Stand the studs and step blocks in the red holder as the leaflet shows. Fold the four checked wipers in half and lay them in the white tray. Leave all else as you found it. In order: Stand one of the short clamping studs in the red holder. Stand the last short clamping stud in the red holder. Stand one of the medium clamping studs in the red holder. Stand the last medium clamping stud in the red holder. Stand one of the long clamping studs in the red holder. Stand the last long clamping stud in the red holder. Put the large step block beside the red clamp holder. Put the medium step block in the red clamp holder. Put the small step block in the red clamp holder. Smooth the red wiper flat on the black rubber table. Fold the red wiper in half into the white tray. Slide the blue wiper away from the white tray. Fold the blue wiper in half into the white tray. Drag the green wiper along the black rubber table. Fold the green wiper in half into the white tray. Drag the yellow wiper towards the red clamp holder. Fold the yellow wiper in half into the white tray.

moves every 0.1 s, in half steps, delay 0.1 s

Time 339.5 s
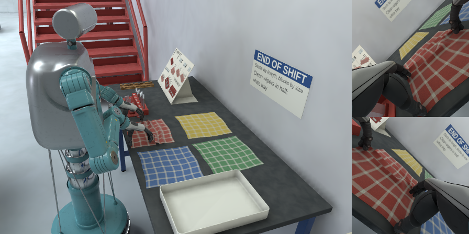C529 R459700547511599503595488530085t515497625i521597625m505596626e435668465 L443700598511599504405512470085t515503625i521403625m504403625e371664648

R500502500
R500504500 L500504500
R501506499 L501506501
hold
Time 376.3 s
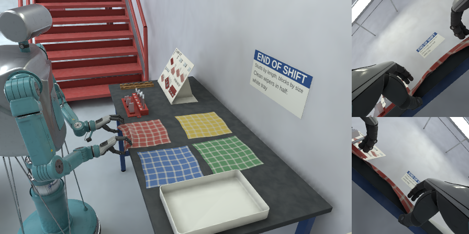C529 R442707542580553527550415518050t515515624i521579625m504579625e383673457 L425704589580553528450585483049t515485624i521421626m504421625e327672620

R503488503t500503500i500498500 L507490502t500498500i500502500
R494484497t501510498i500493499m500496499 L500488500t500491499i500507499m500504499
R489482494t500504500i500495500m500496500 L497488500t500496500i500505500m500505500
R487482495t500503500i500496500m500496500 L496490498t500496500i500505500m500505500
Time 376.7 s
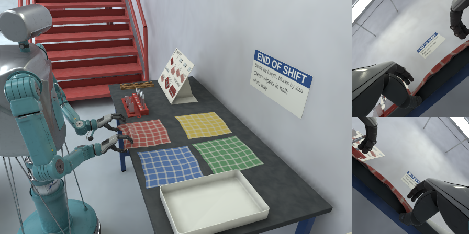C529 R443705542580553527550416518042t515519624i521575625m504577625e383672457 L427702590580553528450585483042t515481624i521425625m504424625e327672620

R492482497t499501501i500497501m500496501 L496490498t500498500m500504500
R497484500m500496500 L496490498t500496500i500503500m500501500
R501488501t500503500i500498500m500499500 L497494500t500489498i500507498m500503499
R504492502t501510498i500493498m500496499 L497496500t499500500i500501500m499500500
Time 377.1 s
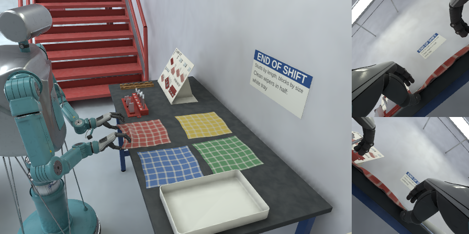C529 R441701541580554527550416518032t515523624i521570626m504571625e383672455 L426700590580553528450585483030t516476624i521431625m505429625e326671621

R506494500t500501500i500499500m500498500 Lt500502500i500498500m500502500
R503498500
hold
hold
